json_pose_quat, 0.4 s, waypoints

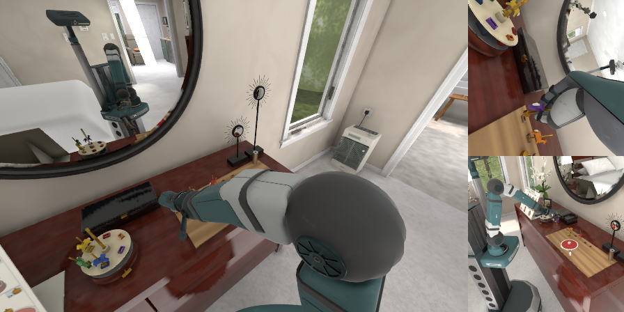R 432 397 130, 44 7 -89, 34 91 24, 8, tips 15 34 124, 22 56 126, 4 58 125. Base. Camera 27 173 675, 80 0 -60, 0 -100 0
{"arm": {"position": [0.432, 0.397, 0.130], "rotation": [0.216, 0.197, 0.953, 0.080], "gripper": 0.008, "thumb": [0.015, 0.034, 0.124], "index": [0.022, 0.056, 0.126], "middle": [0.004, 0.058, 0.125]}, "base": [0.000, 0.000, 0.000]}

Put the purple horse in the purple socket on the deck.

{"arm": {"position": [0.328, 0.512, 0.149], "rotation": [0.200, 0.071, 0.971, 0.111], "gripper": 0.000, "thumb": [0.017, 0.045, 0.121], "index": [0.021, 0.048, 0.123], "middle": [0.004, 0.055, 0.124]}, "base": [0.000, 0.000, 0.001]}
